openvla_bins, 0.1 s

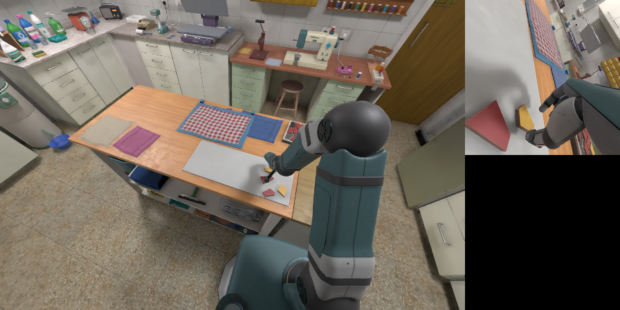R 204 58 865, 27 46 85, -36 -77 53, 24, tips 15 20 124, 15 74 125, 6 43 74. Base. Head 19 53. Camera 772, 0 -60 -80

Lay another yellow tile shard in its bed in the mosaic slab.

128 128 128 128 128 128 63 128 128 128 128 128 128 128 128 128 128 128 128 128 128
